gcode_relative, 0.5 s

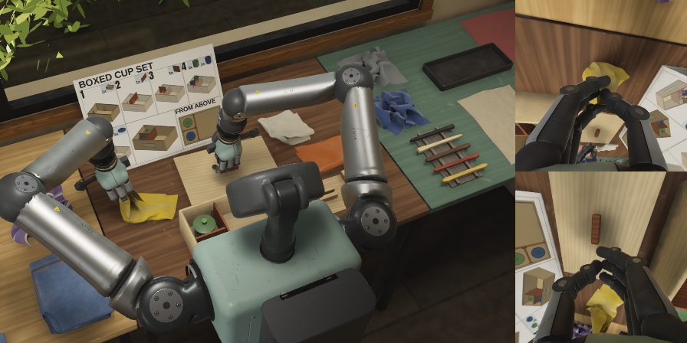R 564 -102 101, 21 3 -98, -97 -11 -21, 0, tips 0 -7 145, 23 2 146, 0 7 148, -23 2 146. L 557 196 119, 4 -16 -99, 100 8 3, 0, tips 0 7 145, 23 4 144, 0 -9 149, -23 4 145. Base. Camera -522 378 1554, 55 -30 -78, -42 -91 5

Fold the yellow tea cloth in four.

T1 G91 G1 X1.3 Y-5.0 Z1.3
T2 G91 G1 X-6.6 Y20.1 Z-24.1 A-1.6 B-1.2 C0.0 S0.4
